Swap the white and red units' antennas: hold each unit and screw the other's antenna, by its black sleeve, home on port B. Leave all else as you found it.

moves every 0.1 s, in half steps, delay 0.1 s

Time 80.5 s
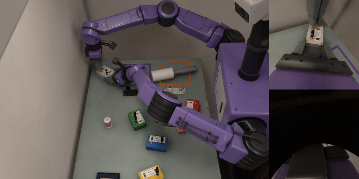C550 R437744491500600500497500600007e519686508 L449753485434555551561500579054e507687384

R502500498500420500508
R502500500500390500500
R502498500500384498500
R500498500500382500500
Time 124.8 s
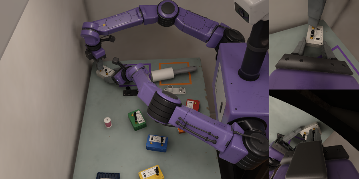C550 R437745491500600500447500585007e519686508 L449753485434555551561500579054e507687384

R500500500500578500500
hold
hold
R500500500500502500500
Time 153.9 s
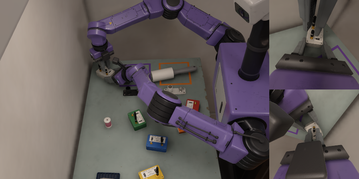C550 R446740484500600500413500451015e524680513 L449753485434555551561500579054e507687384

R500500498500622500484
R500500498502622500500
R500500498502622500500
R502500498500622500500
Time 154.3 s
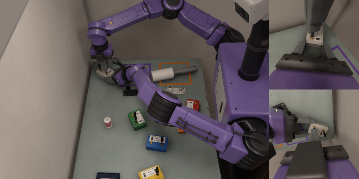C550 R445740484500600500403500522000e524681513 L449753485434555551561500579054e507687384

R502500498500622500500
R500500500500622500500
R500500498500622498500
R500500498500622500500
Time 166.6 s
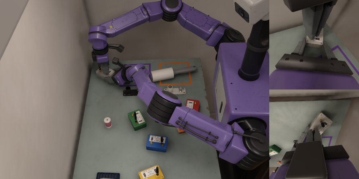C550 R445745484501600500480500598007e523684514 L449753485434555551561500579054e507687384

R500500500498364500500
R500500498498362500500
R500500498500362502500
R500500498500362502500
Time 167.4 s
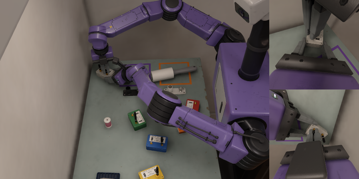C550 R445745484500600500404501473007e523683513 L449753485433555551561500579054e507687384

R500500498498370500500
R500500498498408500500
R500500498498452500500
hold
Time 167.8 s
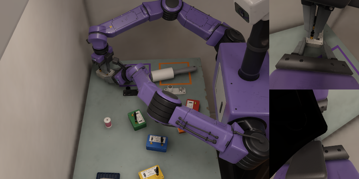C550 R445745484500600500443500418007e523682513 L449753485434555551561500579054e507687384

hold
R502500498500500500500
hold
hold
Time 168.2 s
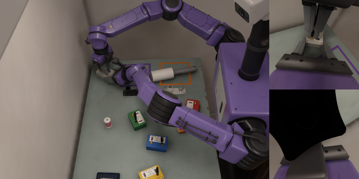C550 R445745484500600500446501416007e523682513 L449753485434555551561500579054e507687384

R500500498498548500510
R500500500500594500508
R500500500500628500500
R500500500500636500500
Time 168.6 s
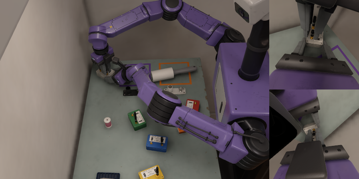C550 R445745484500600500422500438015e523683513 L449753485434555551561500579054e507687384

R500500500500638500500
R502500500500638500500
R502500500500638500500
R502500500500638500500
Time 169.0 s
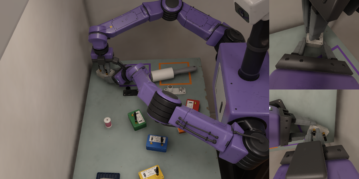C550 R445745484500600500401500516015e523683514 L449753485434555551561500579054e507687384

R500500500500638500500
R500500500500638498500
R500498500500638498500
R500498500500630500500
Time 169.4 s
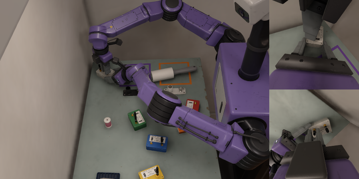C550 R445746484500600500446500584015e524684514 L449753485434555551561500579054e507687384

R500498500500592500500
R500500500500548500500
hold
R500500498500502500484
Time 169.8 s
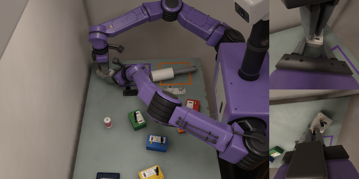C550 R445745484500600500494500600015e523684514 L449753485434555551561500579054e507687384

hold
hold
hold
R502500500500492500500
R502500500500454500500
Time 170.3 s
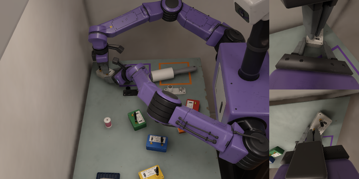C550 R445745484500600500494500600007e523684514 L449753485434555551561500579054e507687384

R500500500500410500500
R500500500500378500500
R500500500500366500500
R500500498500362500500
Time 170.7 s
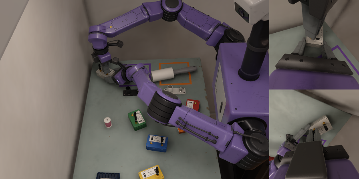C550 R445745484501600500444500583007e523684514 L449753485434555551561500579054e507687384

R500500498500362500500
R500500498498362500500
R500500500498362500500
R500500500498362500500
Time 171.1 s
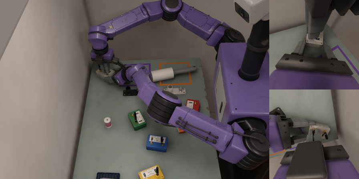C550 R445745484501600500401501515007e523683513 L449753485434555551561500579054e507687384

R500500500498362502500
R500500500498362502500
R500500500498370502500
R500500500500408500500
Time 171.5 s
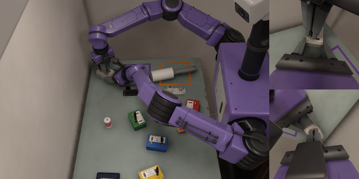C550 R445745484500600500423500437007e523683513 L449753485434555551561500579054e507687384

hold
hold
hold
hold
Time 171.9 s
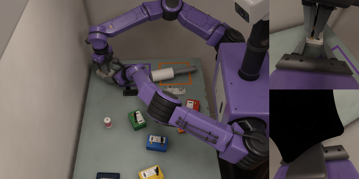C550 R445745484501600500445501417007e523682513 L449753485434555551561500579054e507687384

R500500500500546500510
R500500498500592500509
R500500500500626500500
R500500500500636500500
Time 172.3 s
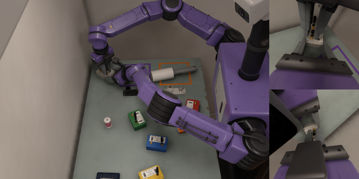C550 R445745484501600500421501438016e523683513 L449753485434555551561500579054e507687384

R502500500500638500500
R502500500500638500500
R502500500502638500500
R500500500502638500500
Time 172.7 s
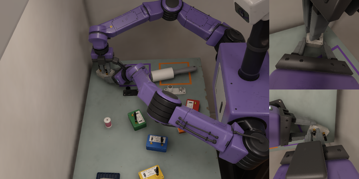C550 R446745484500600500401500516016e524683514 L449753485434555551561500579054e507687384

R500500498500638500500
R500498498500638500500
R500498500500638500500e500496498
R500498500500630498500
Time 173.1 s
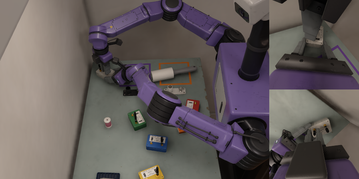C550 R445745484500600500446500584016e524684514 L449753485434555551561500579054e507687384

R500500500500592500500
hold
R502500500500514500500
R500500500500502500484
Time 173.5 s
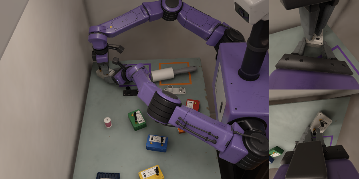C550 R445745484500600500494500600016e523683514 L449753485434555551561500579054e507687384

hold
R500500500
hold
R500500500500492500500
R500500500500454500500
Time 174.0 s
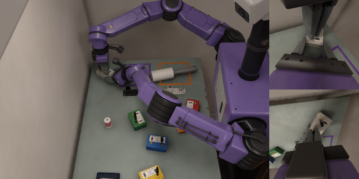C550 R445745484500600500494500600008e523683514 L449753485434555551561500579054e507687384

R500500500500410500500
R500500500500376500500
R500500500500366500500
R500500500500362500500
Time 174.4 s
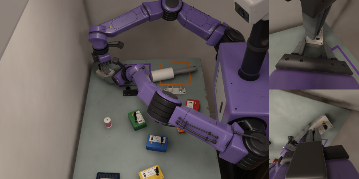C550 R445745484500600500453500588008e523683514 L449753485434555551561500579054e507687384

R500500500500362500500
R500500500498362500500
R500500500498362500500
R500500498498362500500
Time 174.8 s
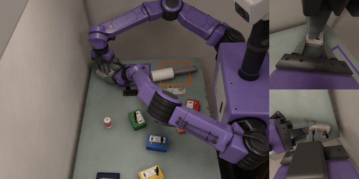C550 R445745484501600500403501525008e523683513 L449753485434555551561500579054e507687384

R500500498500362502500
R500500498500362502500
R500500500498370502500
R500500500498408500500
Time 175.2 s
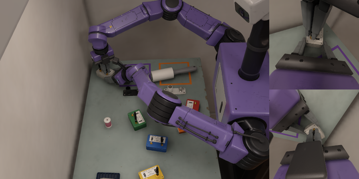C550 R445745484501600500417501445008e523682513 L449753485434555551561500579054e507687384

hold
R500500500500486500500
hold
hold
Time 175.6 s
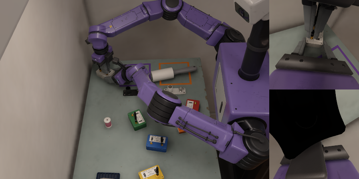C550 R445745484501600500445500416008e523682513 L449753485434555551561500579054e507687384

R500500500500546500510
R500500500500592500508
R500500500500628500500
R500498500500636500500
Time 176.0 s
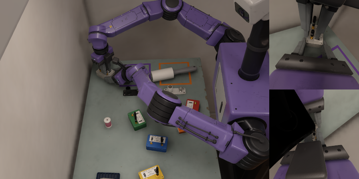C550 R445745484501600500428500431016e523682513 L449753485434555551561500579054e507687384

R502498500502638500500
R502500500502638500500
R500500498500638500500
R500500498500638500500
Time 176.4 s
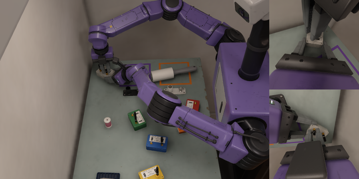C550 R446745484500600500400500506016e524682513 L449753485434555551561500579054e507687384

R500500500500638500500
R500500500500638500500
R500500500500638500500
R500500500500630500500
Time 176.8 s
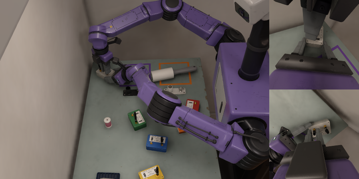C550 R445745484500600500438500578016e524683514 L449753485434555551561500579054e507687384

R502500500500592498500
hold
R502498498500514500500
R500498498500502500484
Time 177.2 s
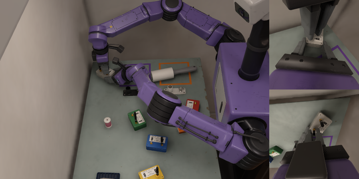C550 R445745484501600500493500600016e523684514 L449753485434555551561500579054e507687384

hold
hold
hold
R500500500500492500500
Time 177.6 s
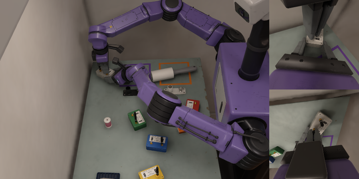C550 R445745484501600500494500600007e523684514 L449753485434555551561500579054e507687384

R500500500500454500500
R500500500500410500500
R500500500500376502500
R500500500500366502500
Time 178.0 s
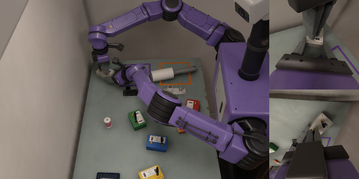C550 R445745484501600500471500596007e523683514 L449753485434555551561500579054e507687384

R500500500500362500500
R500500500500362500500
R500500498498362500500
R500500498498362500500
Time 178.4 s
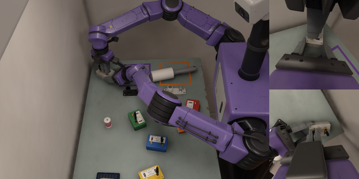C550 R445745484501600500410500544007e523683513 L449753485434555551561500579054e507687384

R500500498498362500500
R500500498500362500500
R500500500498362500500
R500500500498370500500
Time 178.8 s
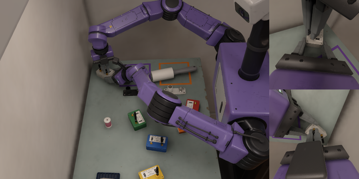C550 R445745484501600500407501463007e523682513 L449753485434555551561500579054e507687384

R500500500498408500500
hold
hold
hold
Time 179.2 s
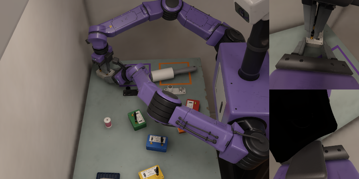C550 R445745484501600500444500417007e523682513 L449753485434555551561500579054e507687384

hold
R502500500500546500510
R502500500500592500508
R500500500500628500500
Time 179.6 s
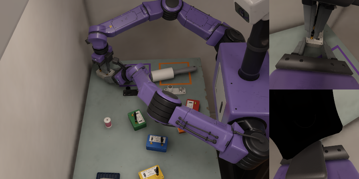C550 R445745484501600500441500420015e523682513 L449753485434555551561500579054e507687384

R500498500500636500500
R500498500500638500500
R500498498502638500500
R500500498502638500500
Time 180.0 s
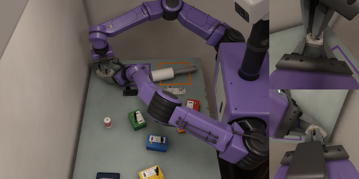C550 R445745484500600500401500485015e524683514 L449753485434555551561500579054e507687384

R500500498500638500500
R502500500500638500500
R502500502500638500500
R500500500500638498500
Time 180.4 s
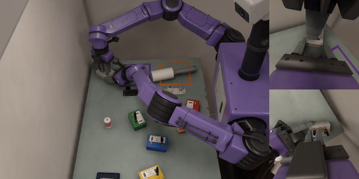C550 R445745484500600500423500564015e524683514 L449753485434555551561500579054e507687384

R500500500500630500500
R500500498500590500500
R502500500500546500500
hold
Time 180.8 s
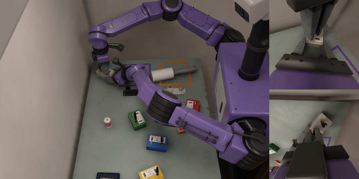C550 R445745484500600500488500599015e523684514 L449753485434555551561500579054e507687384

R500498500500504500485
R500498500500500500500
hold
hold
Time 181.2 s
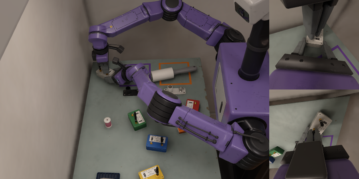C550 R446745484500600500494500600007e523684514 L449753485434555551561500579054e507687384

R500500500500492500500
R500500500500454500500
R500500498500410500500
R500500498500376500500
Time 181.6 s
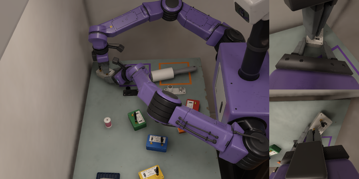C550 R446745484501600500480500598007e523684514 L449753485434555551561500579054e507687384

R500498498498366500500
R500498500498362500500
R500500500498362500500
R500500500500362500500
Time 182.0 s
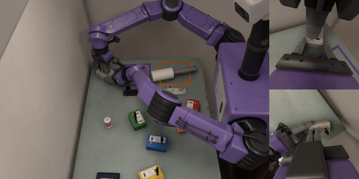C550 R445745484501600500415501553007e523683514 L449753485434555551561500579054e507687384

R500500500500362500500
R500500498500362500500
R500500498498362500500
R502498498498362500500
